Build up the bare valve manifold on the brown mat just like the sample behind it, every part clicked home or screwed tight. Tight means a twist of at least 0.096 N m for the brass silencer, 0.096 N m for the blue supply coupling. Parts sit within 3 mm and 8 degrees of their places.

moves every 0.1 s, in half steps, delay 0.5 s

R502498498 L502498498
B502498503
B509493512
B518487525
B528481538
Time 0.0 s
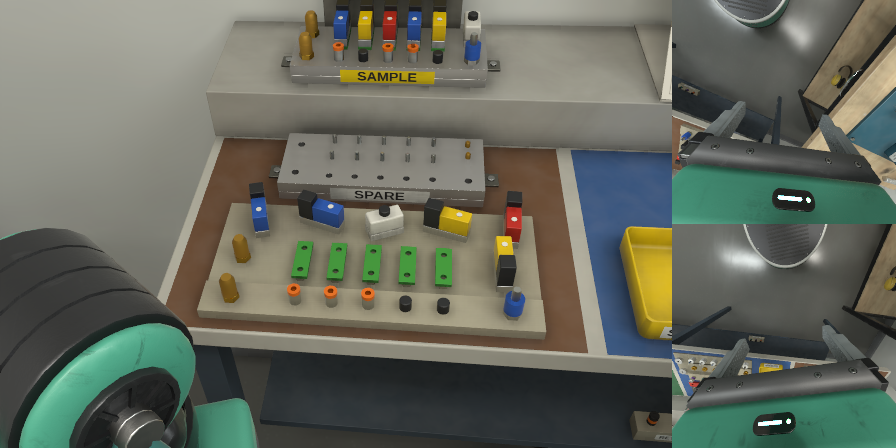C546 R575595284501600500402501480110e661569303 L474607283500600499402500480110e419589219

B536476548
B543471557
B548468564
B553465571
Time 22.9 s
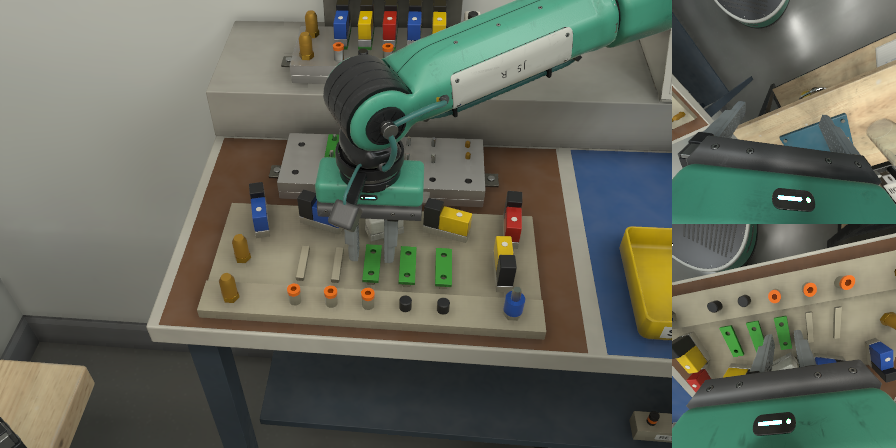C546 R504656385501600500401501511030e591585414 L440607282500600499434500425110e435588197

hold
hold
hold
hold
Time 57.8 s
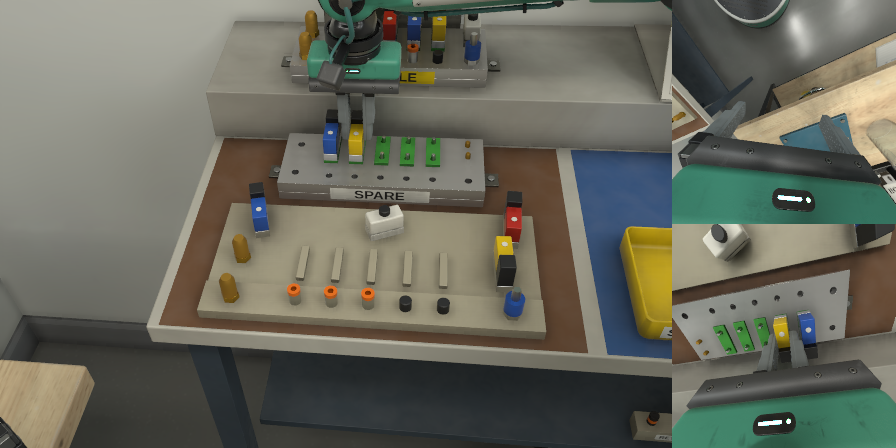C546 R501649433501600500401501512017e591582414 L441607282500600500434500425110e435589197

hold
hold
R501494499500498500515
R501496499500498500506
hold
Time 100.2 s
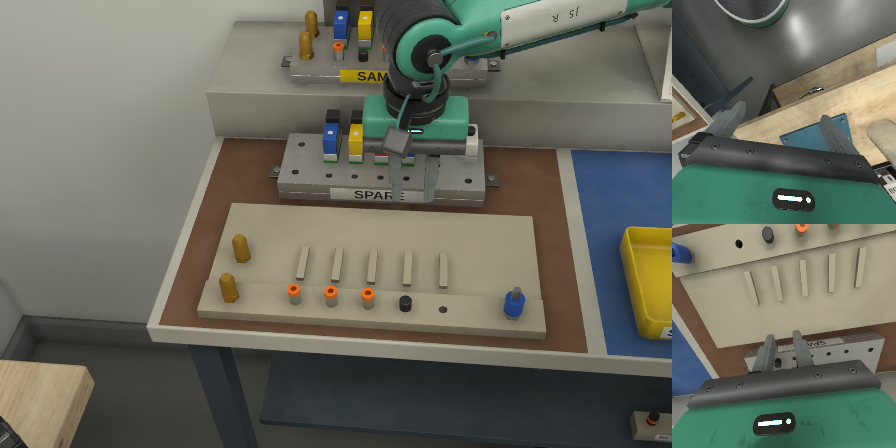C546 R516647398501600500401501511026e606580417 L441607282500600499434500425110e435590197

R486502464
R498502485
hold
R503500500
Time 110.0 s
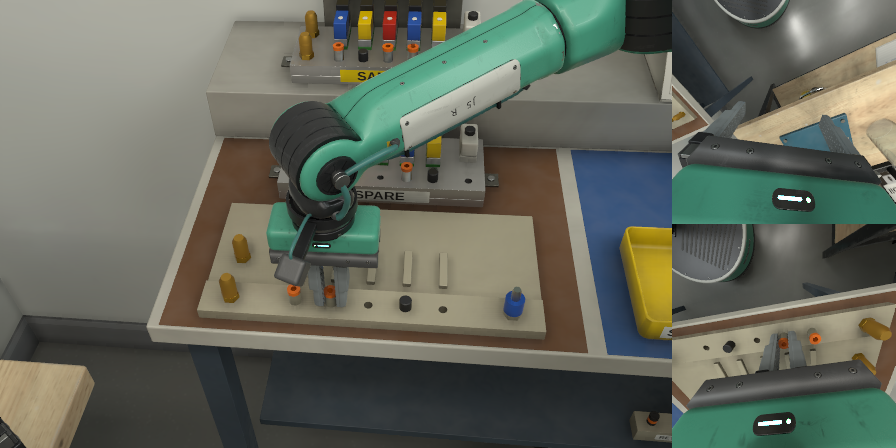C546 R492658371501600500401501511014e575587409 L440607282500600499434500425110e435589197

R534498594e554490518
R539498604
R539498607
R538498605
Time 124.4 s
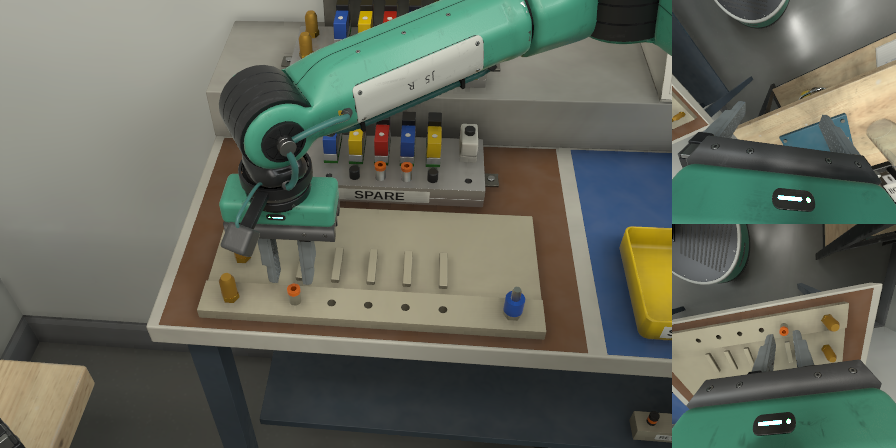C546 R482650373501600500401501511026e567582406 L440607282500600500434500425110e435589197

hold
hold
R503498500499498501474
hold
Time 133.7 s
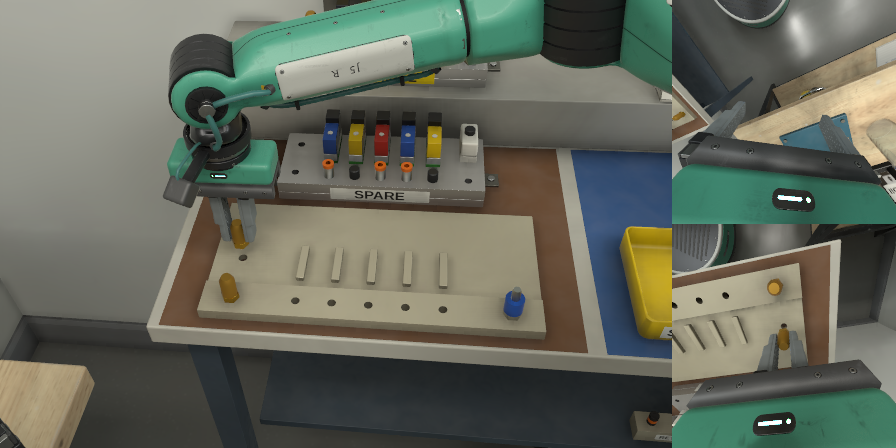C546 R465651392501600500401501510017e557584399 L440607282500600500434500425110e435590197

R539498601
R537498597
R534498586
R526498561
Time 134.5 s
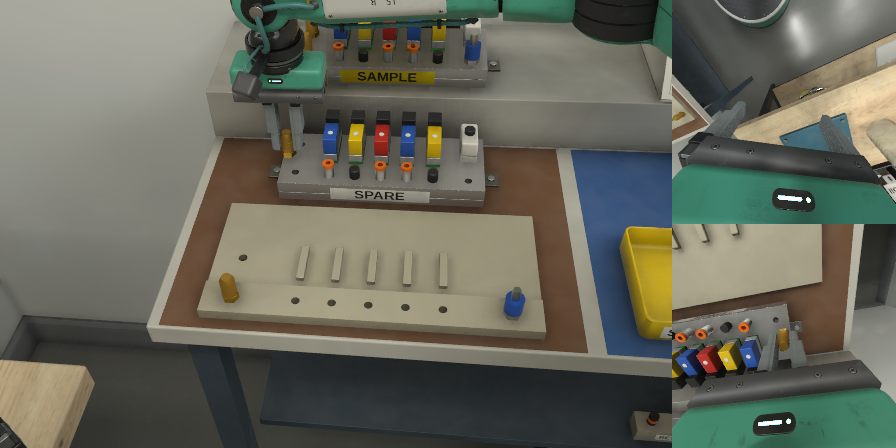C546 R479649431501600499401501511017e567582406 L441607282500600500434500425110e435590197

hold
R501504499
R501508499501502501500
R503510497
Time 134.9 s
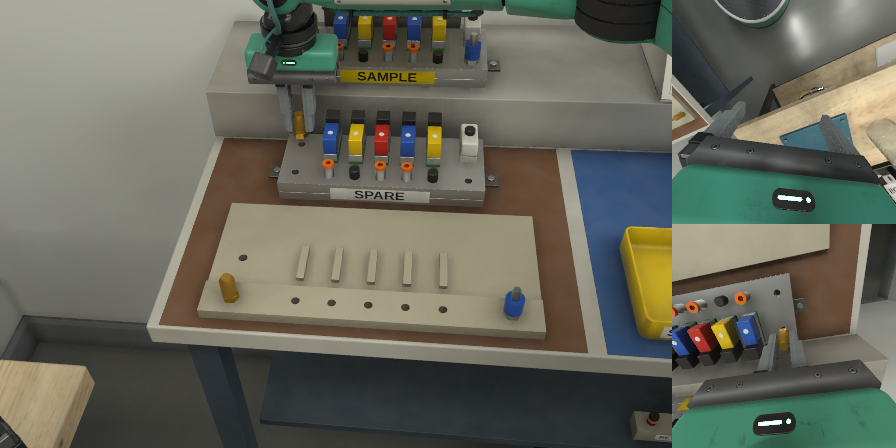C546 R482649438501600500401501511017e568582406 L441607282500600499434500425110e435590197

R503508497
R503508500
R503508500
hold
hold
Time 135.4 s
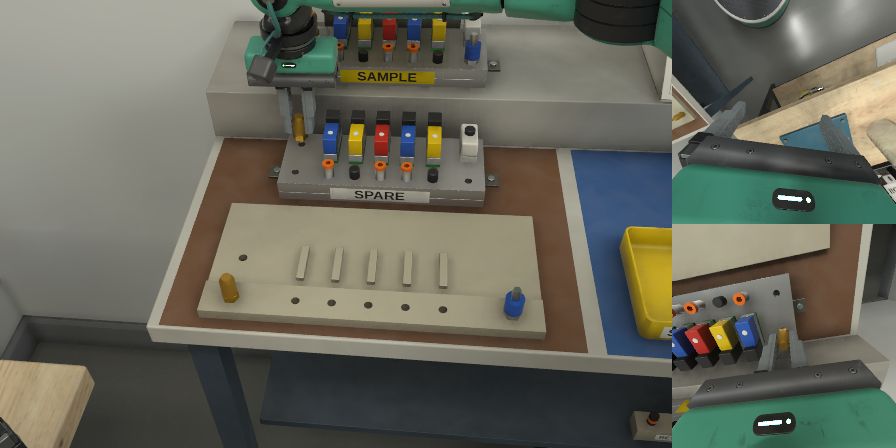C546 R481650438501600500401501511017e568583406 L440607282500600499434500425110e435590197

R501500499500542500500
R501500499500586500500
R501500499500602500500
R501500499500606500500
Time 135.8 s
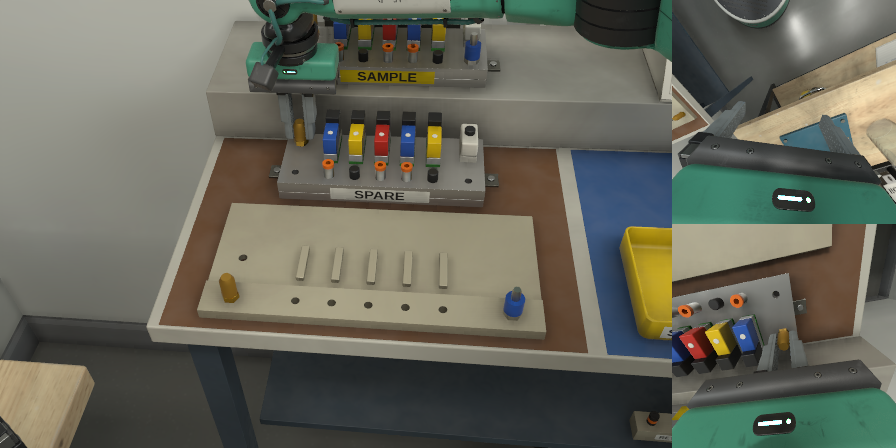C546 R481652438501600500401501512017e568584406 L441607282500600500434500425110e435590197

R501500499500606500500
R501500499500604500500
R500500500500604500500
R500500500500606500500e490496494
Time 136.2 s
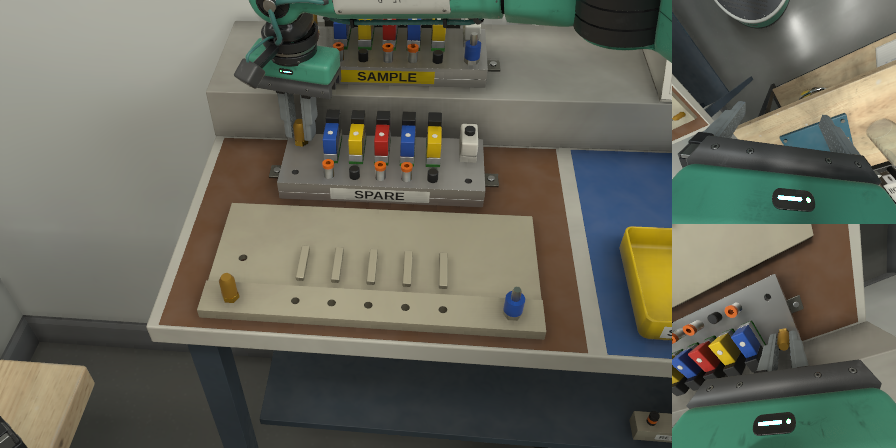C546 R482652438501600500409501541017e568584406 L441607282500600499434500425110e435590197

R500500500500606500500
R500500500500606500500
R500500500500606500500
R499500501500604500500
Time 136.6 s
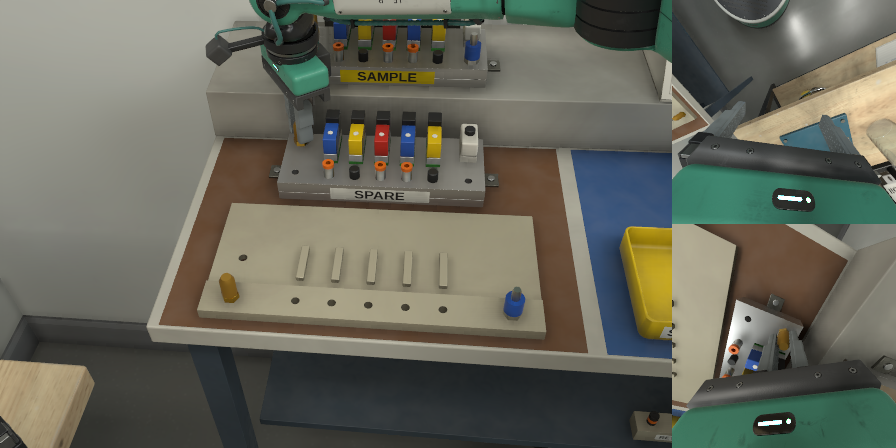C546 R482652438501600500463500593017e568584406 L441607282500600500434500425110e435590197

R500500503500604500500
R500500503500606500500
R500500503500606500500
R500500503500606500500
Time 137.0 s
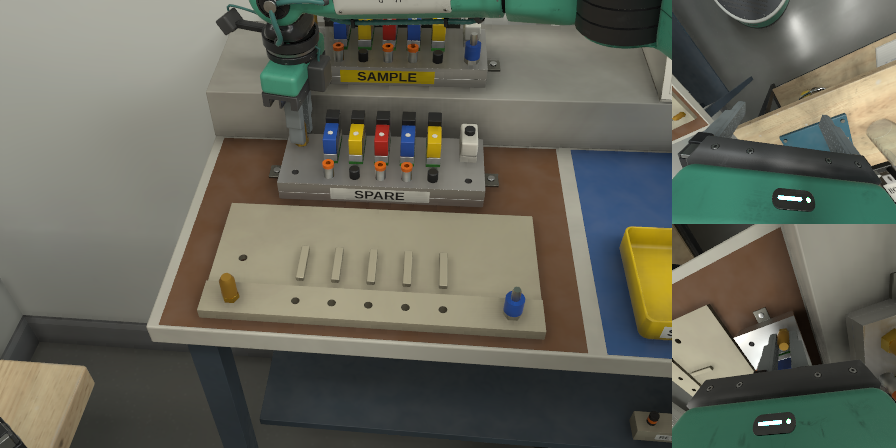C546 R482652438501600500539500592017e568583406 L441607282500600500434500425110e435589197

R500500503500608500500
R503500503500606500500
R503500503500606500500
R503500503500606500500
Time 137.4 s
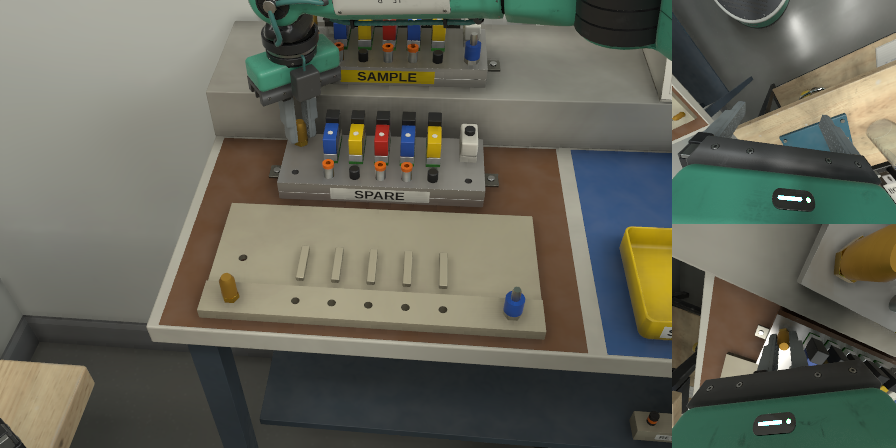C546 R482652437501600500592499538017e568583406 L441607282500600500434500425110e435589197

R503500503500604500500
R503500503500606500500
R503500503500606500500
R504500501500600500515
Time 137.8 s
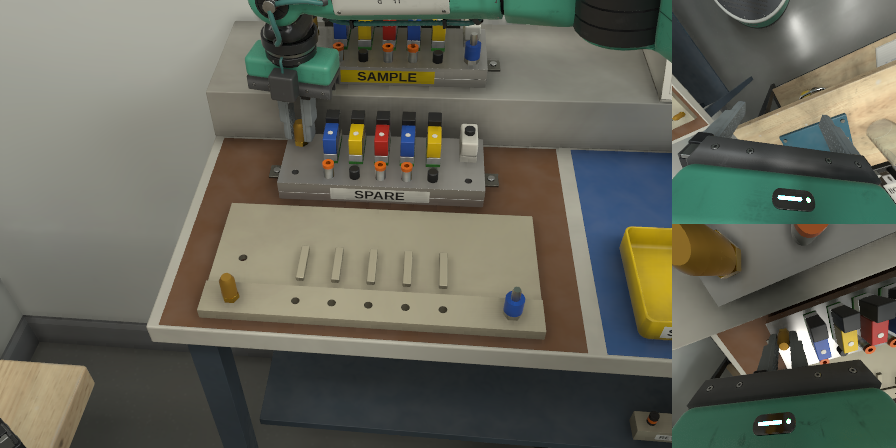C546 R481652437501600500592499462017e568584406 L440607282500600500434500425110e435589197

R504500501500564500509
hold
hold
R503496497500492500500
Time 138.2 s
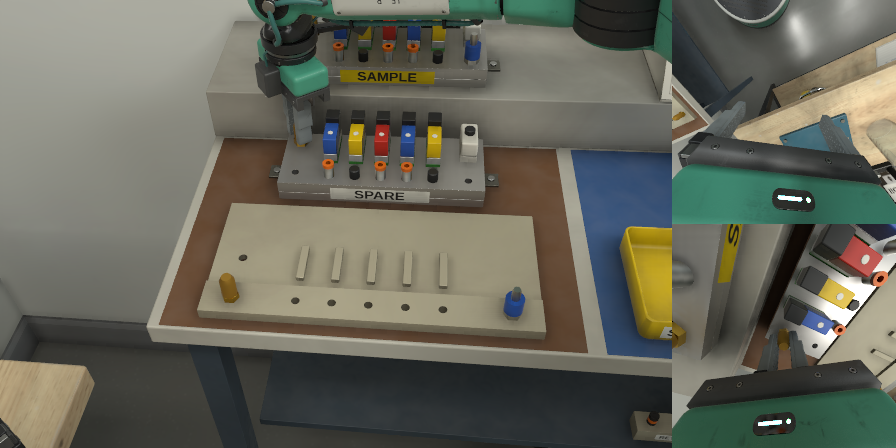C546 R481652438501600500540500408017e568584406 L440607282500600500434500425110e435589197

R501496499500454500500
R503498500500412500500
R503498500501392501500
R503498500501390501500
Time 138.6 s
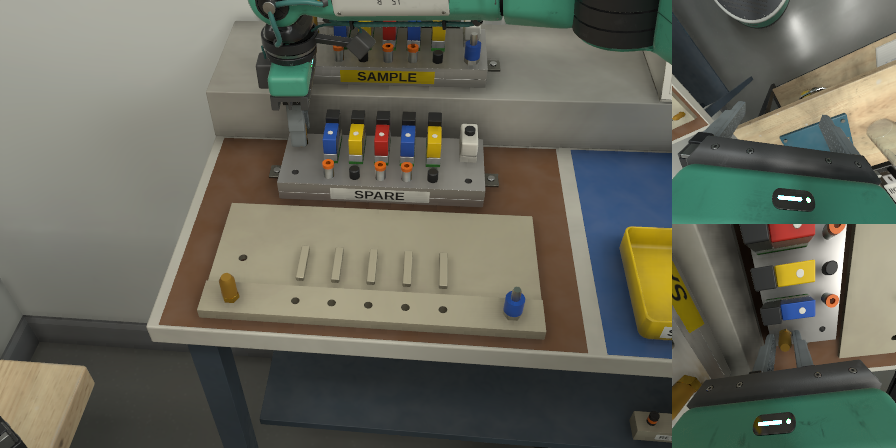C546 R481652438501600500493500400026e568584406 L440607282500600499434500425110e435589197

R504498498500388500500
R503498497500386500500
R501498499500388500500
R503498500500388500500
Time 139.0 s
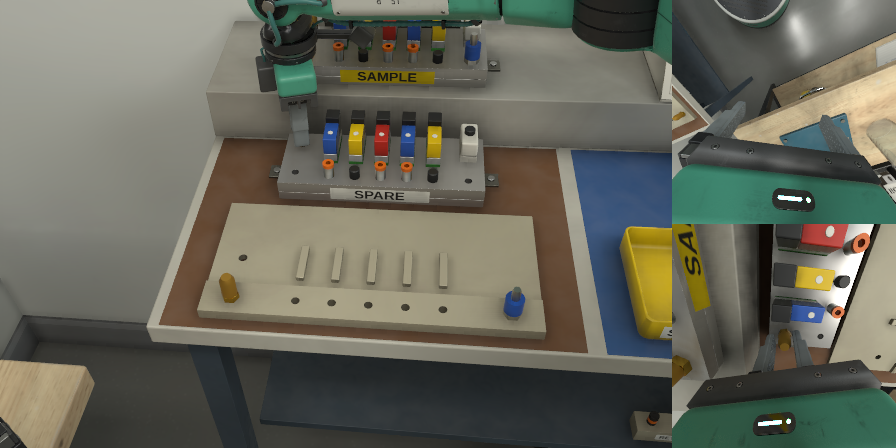C546 R481652438501600500526500404026e568584406 L440607282500600500434500425110e435589197

R503498500500388500500
R503498500501388501500
R504498498501386501500
R504498498500388500500
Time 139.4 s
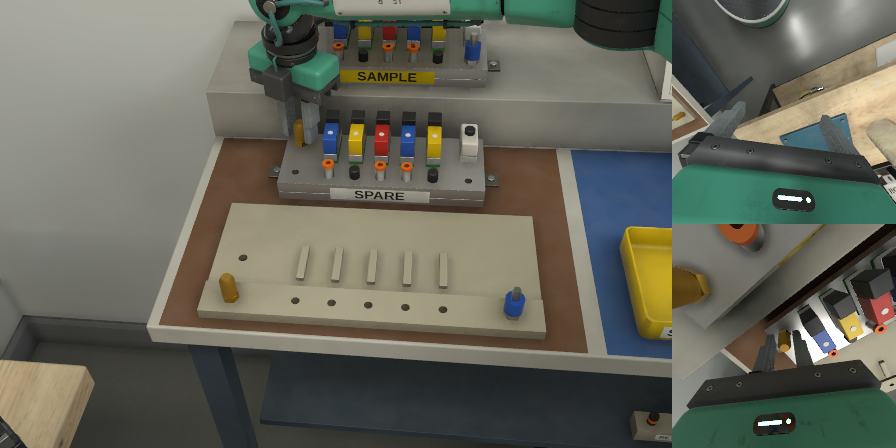C546 R481652438501600500589499454026e568584406 L441607282500600499434500425110e435589197

R501498499500388500500
R501498499500388500500
R503498500500388500500
R504498498500388500500
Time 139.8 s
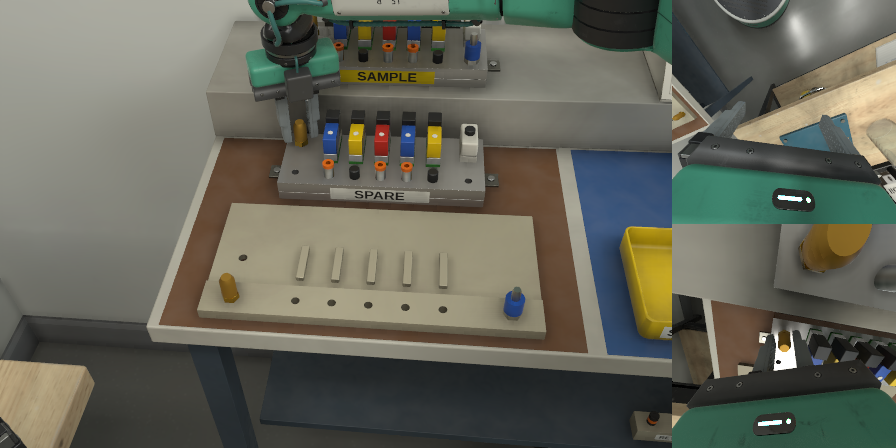C546 R481652438501600500594499535026e568584406 L440607282500600499434500425110e435589197

R504498498500388500500
R503498500500386500500
R501498499500386500500
R501498499499388501500
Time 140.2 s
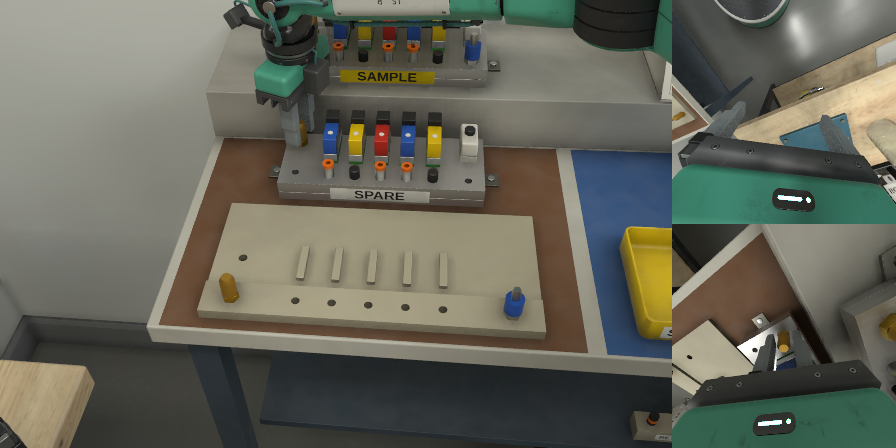C546 R481652438501600500537499593026e568584406 L440607282500600499434500425110e435589197

R503498500499388501500
R503498500501386501500
R504498498501388501500
R504498498500390500500
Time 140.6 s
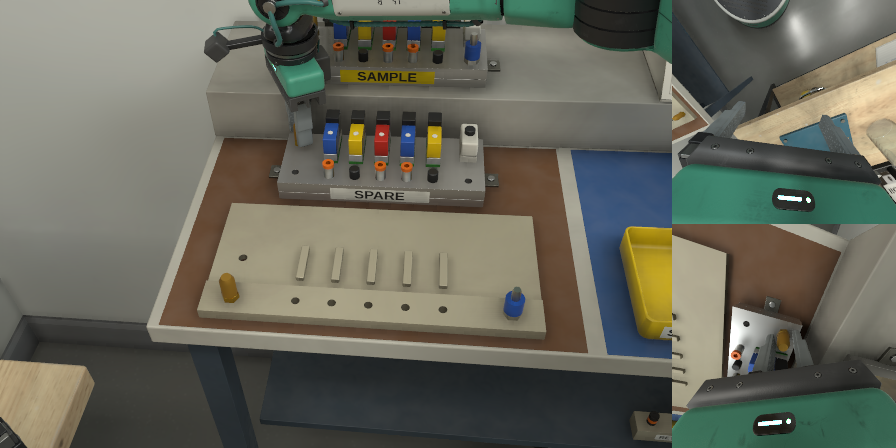C546 R481652438501600500456500590026e568584406 L441607282500600499434500425110e435589197

R503498500500390500500
R501498499500388500500
R501498499500386500500e487494494
R503498497500396500500
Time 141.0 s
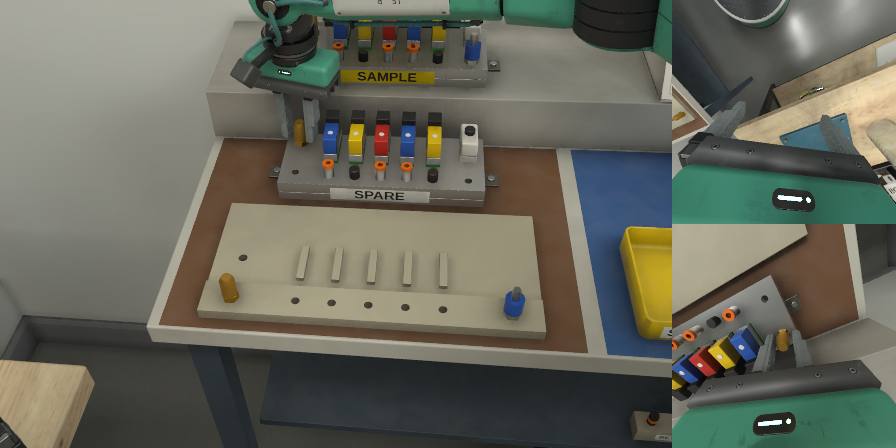C546 R481652438501600500404500527026e568584406 L440607282500600499434500425110e435589197

R503496500501434501500
R504498498500476500500
hold
R503498500500500500475
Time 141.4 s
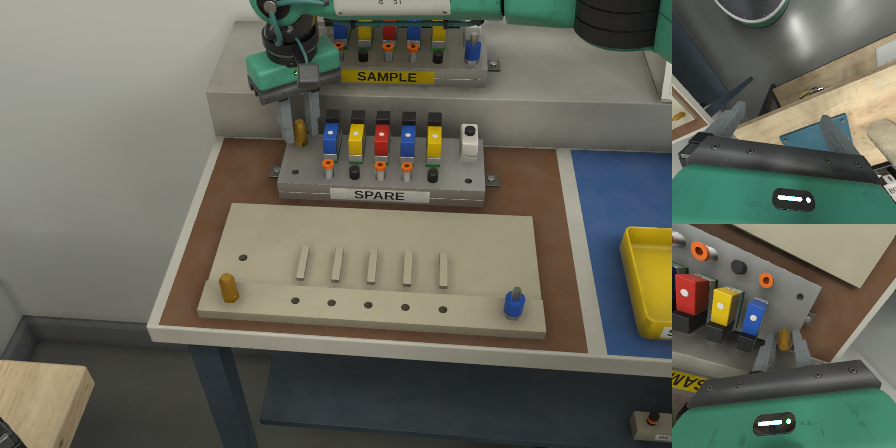C546 R481652438501600500415500447026e568584406 L440607282500600499434500425110e435589197

R503498500
hold
hold
hold
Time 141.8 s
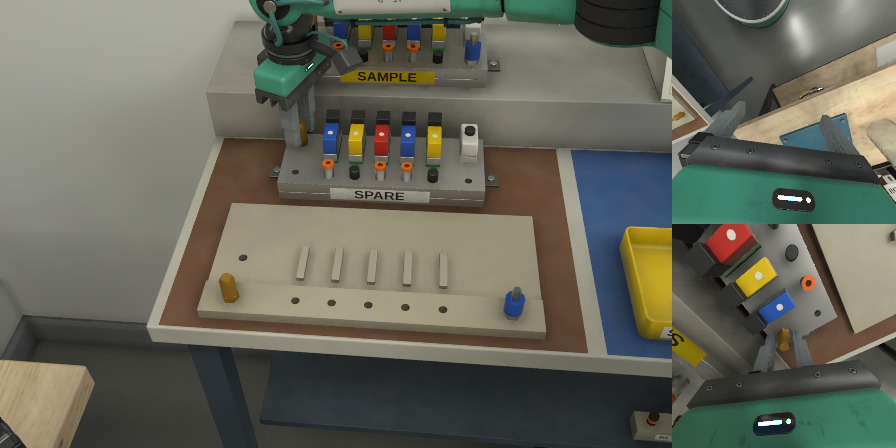C546 R481652438501600500451500413026e568583406 L441607282500600499434500425110e435589197

hold
R503498500500548500500
R503498500500594500500
R503498500500610500500
R503498500500610500500
R503498500500612500500
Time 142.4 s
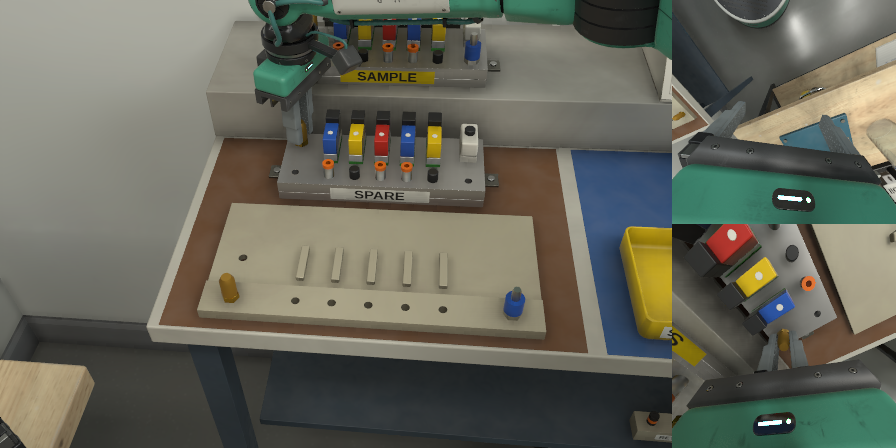C546 R481652438501600500452500412016e568583406 L440607282500600499434500425110e435589197

R503498500500612500500
R503498500500614500500
R503498500500612500500
R501498499500612500500
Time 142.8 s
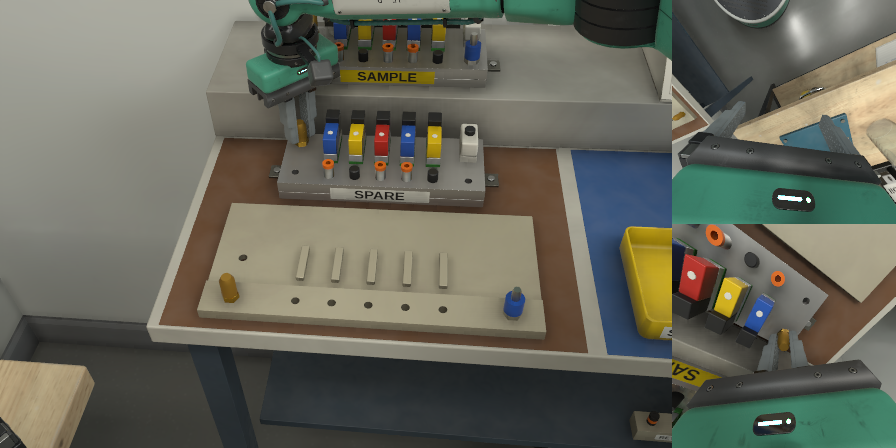C546 R481652438501600500413501450016e568583406 L441607282500600499434500425110e435589197

R501498499500612500500
R501498499500614500500
R500498500500612500500
R500498500499610501500
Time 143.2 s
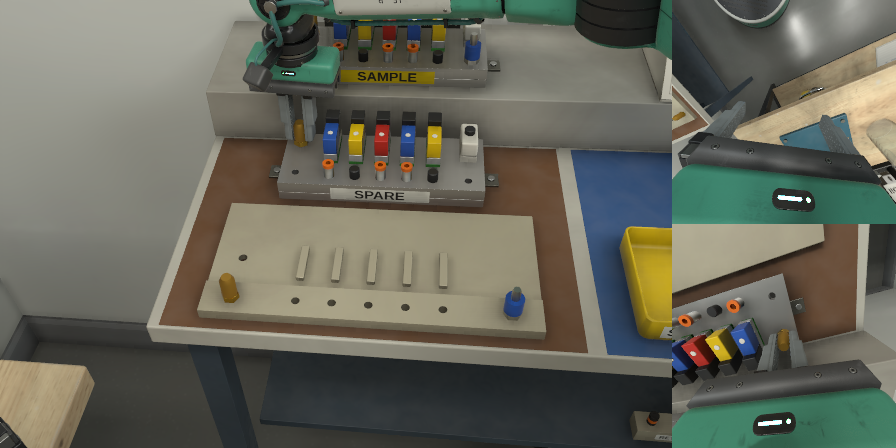C546 R482652438501600500405501531016e568583406 L441607282500600500434500425110e435589197

R500498500499612501500
R501498501500614500500
R501498501500614500500
R501498501500612500500
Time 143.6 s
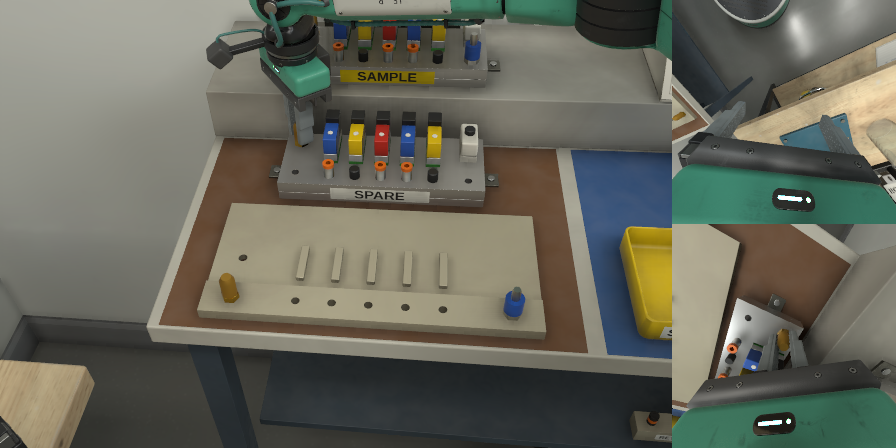C546 R482652438501600500460500592016e568583406 L441607282500600499434500425110e435589197

R501498501500612500500
R501498501500614500500
R501498501500614500500
R501498501500612500500
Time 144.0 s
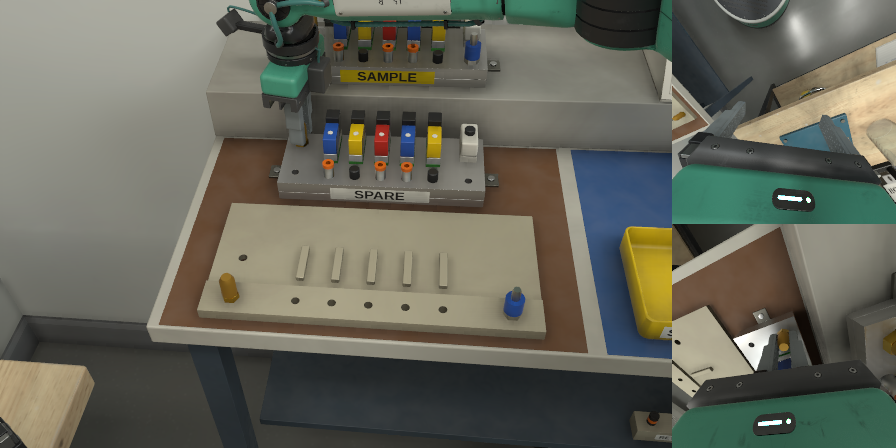C546 R482652438501600500540499591016e568584406 L441607282500600500434500425110e435589197

R501498501500610500500
R501498501500612500500
R501498501499614501500
R503498503499612501500e496496496
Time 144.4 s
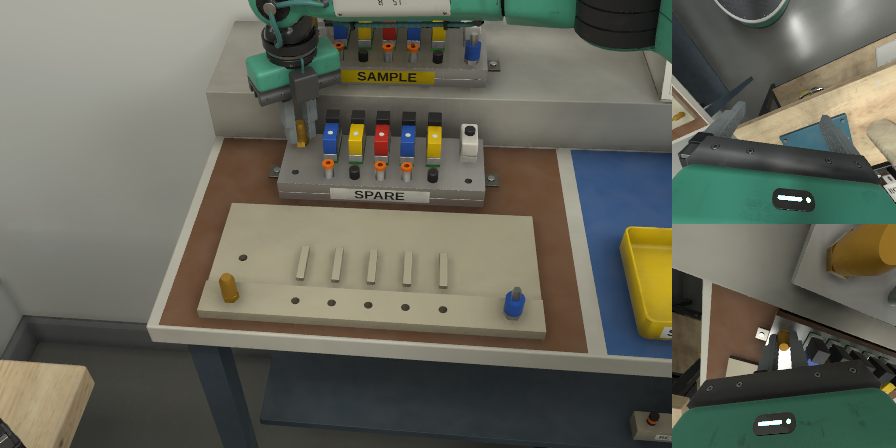C546 R482652438501600500595499531016e568584406 L441607282500600500434500425110e435589197

R503498503500612500500
R503498503500612500500
R504498501500604500515
R504498501500566500509
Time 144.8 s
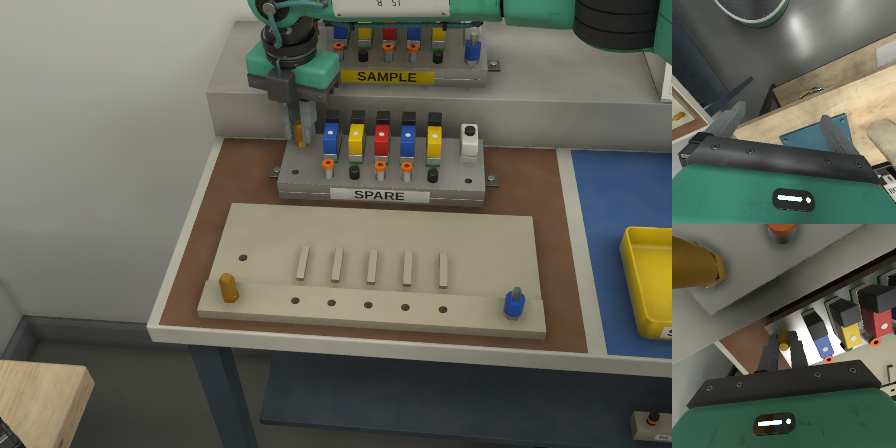C546 R481652438501600500587499451016e568584406 L440607282500600500434500425110e435589197

R503498500500524500500
hold
R503498497500492500500
R504498498500454500500
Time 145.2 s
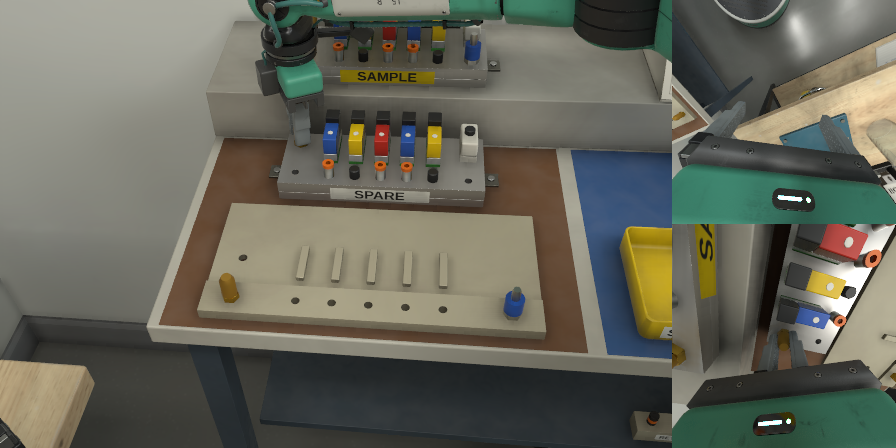C546 R481652438501600500522500402016e568584406 L440607282500600500434500425110e435589197

R503498500500412500500
R503498500500392500500
R501498499501388501500
R503498500501388501500
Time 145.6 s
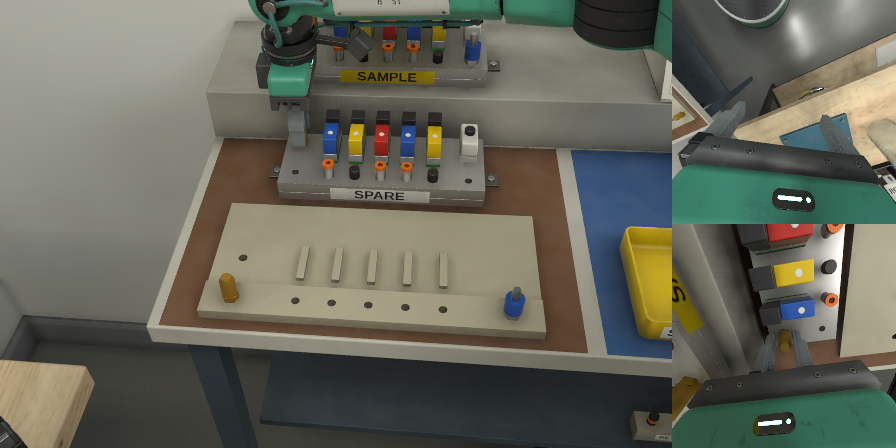C546 R481652438501600500492500400025e568584406 L441607282500600499434500425110e435589197

R504498498500388500500
R504498498500388500500
R501498499500386500500
R503498500500388500500
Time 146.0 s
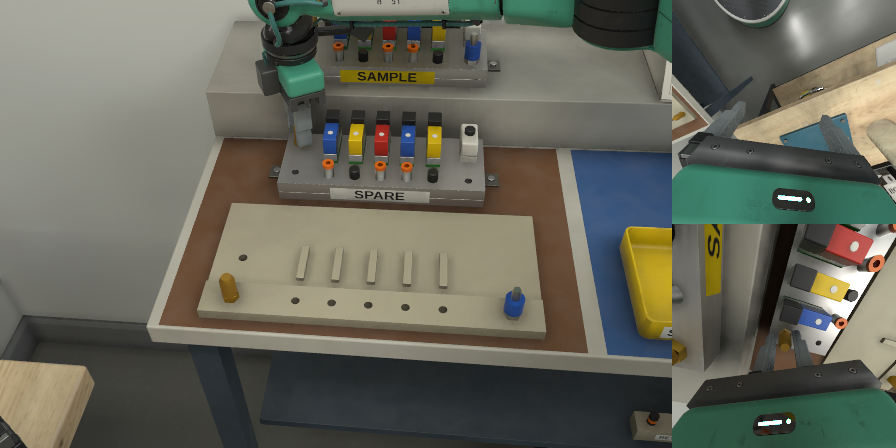C546 R481652438501600500545499411025e568584406 L441607282500600499434500425110e435589197

R501498499500388500500
R503498500501388501500
R504498498501386501500
R504498498500388500500
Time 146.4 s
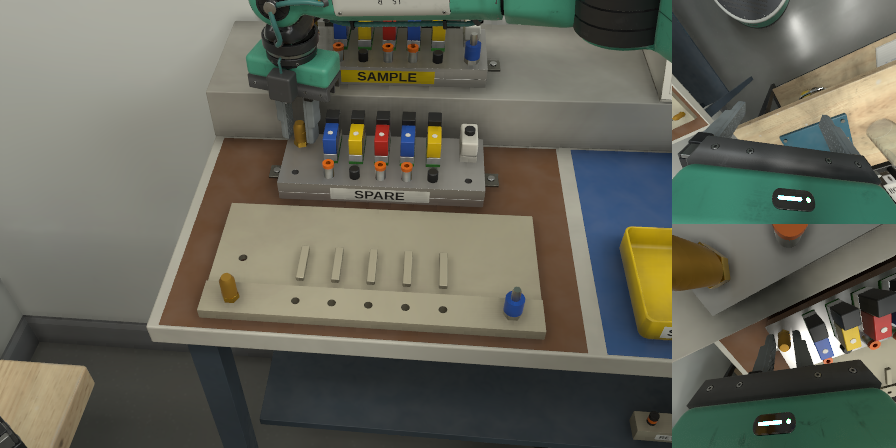C546 R481652438501600500596499473025e568584406 L441607282500600499434500425110e435589197

R501498499500390500500
R501498499500388500500
R503498500500386500500
R504498498500388500500
